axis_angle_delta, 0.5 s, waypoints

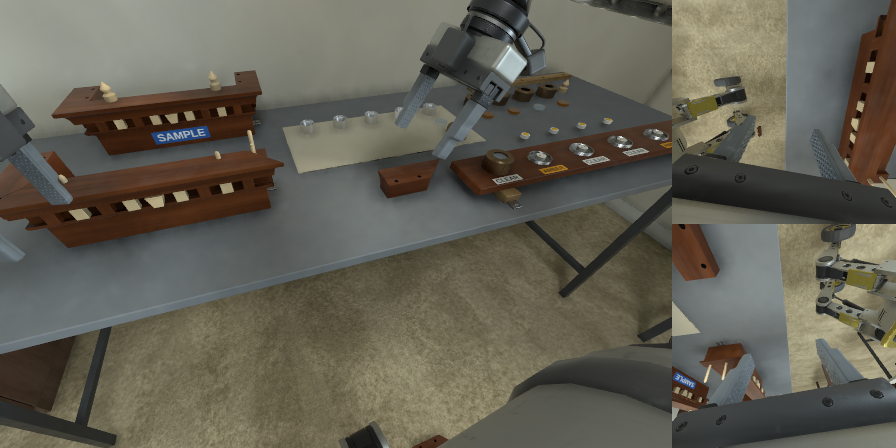R 400 -291 1023, 0 48 -88, -100 0 0, 80. L 431 170 1012, 0 0 -100, 94 -34 0, 72. Base. Head -24 46. Camera 114 -33 1221, 63 -28 -72, -41 -91 0

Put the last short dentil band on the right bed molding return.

right position: 0.0 0.0 0.0
left position: 0.0 0.0 0.0
base: -12.0 0.0 0.0
head: 0.1 0.0
